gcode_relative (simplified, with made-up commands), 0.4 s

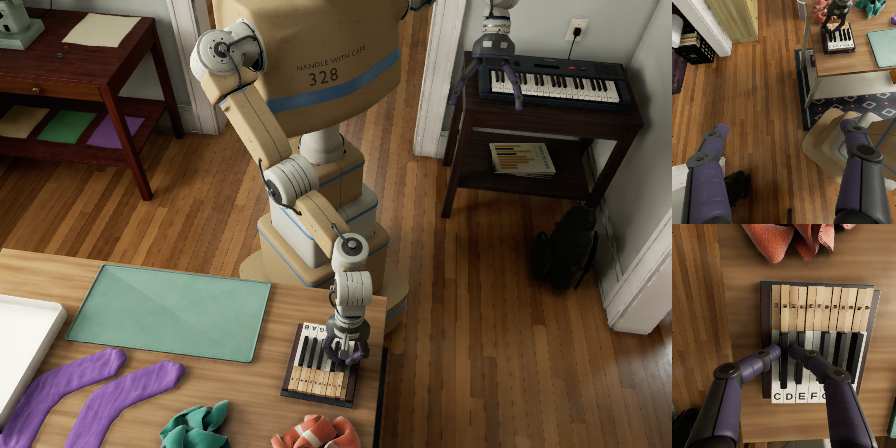R 520 -311 56, 7 -12 -99, -74 -67 3, 8, tips 0 -12 146, 0 13 147. L 340 234 400, 42 -40 -82, -74 -67 -5, 126, tips 0 75 146, 0 -74 147. Base. Camera 946 -661 1149, -52 40 -76, 60 80 0

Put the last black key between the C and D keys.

T1 G91 G1 X-0.1 Y-0.3 Z14.7 A0.0 B0.0 C0.0 S18.4
T1 M100 (thumb) 0.0 -3.9 0.6
T1 M100 (index) 0.0 2.6 0.2
